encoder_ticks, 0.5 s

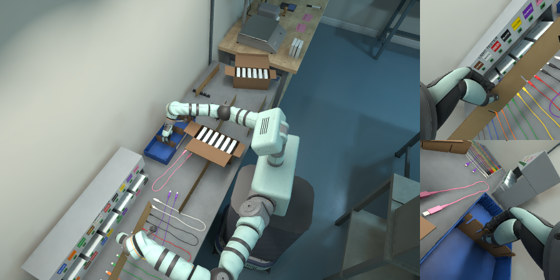R joints 70 34 -38 51 116 -88 -34, 632 -142 57, 2 2 -100, 21 98 3, 1, tips 12 32 105, 20 46 106, 5 47 105. L joints 63 102 -47 91 120 -69 23, 515 483 242, 0 0 -100, -99 10 0, 0, tips 13 -34 104, 20 -46 106, 6 -44 106. Torso joints 236. Base. Camera 156 661 1348, 15 -56 -81, -95 -31 3
2844,2436,1614,2633,3371,1042,1667,1,12,32,105,20,46,106,5,47,105,2766,3206,1508,3084,3418,1261,2313,0,13,-34,104,20,-46,106,6,-44,106,236,0,0,2048

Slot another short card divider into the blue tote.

2843,2436,1613,2635,3370,1043,1667,14,12,26,105,20,53,106,5,52,105,2766,3207,1509,3084,3418,1261,2312,0,14,-42,101,19,-42,104,5,-40,103,236,0,0,2048
